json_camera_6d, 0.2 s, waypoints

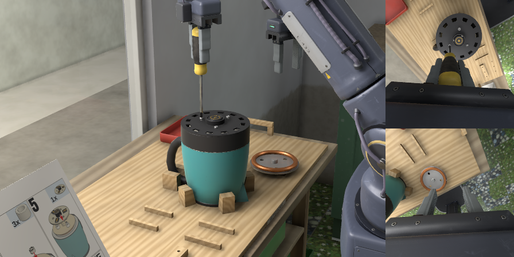R 237 -157 1436, 2 93 38, 81 -24 54, 50. L 16 -156 1219, 4 92 39, 44 34 -83, 29. Base. Camera 652, -2 -93 -38
{"right": {"position": [0.237, -0.157, 1.436], "rotation": [-0.586, -0.295, 0.755, 0.810, -0.235, 0.537], "gripper": 0.050}, "left": {"position": [0.016, -0.156, 1.219], "rotation": [0.896, -0.203, 0.395, 0.443, 0.337, -0.831], "gripper": 0.029}, "base": [0.000, 0.000, 0.000]}

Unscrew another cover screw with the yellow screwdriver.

{"right": {"position": [0.236, -0.157, 1.437], "rotation": [-0.586, -0.294, 0.755, 0.810, -0.235, 0.537], "gripper": 0.050}, "left": {"position": [0.016, -0.151, 1.221], "rotation": [0.561, -0.333, 0.758, 0.827, 0.203, -0.524], "gripper": 0.000}, "base": [0.000, 0.000, 0.000]}
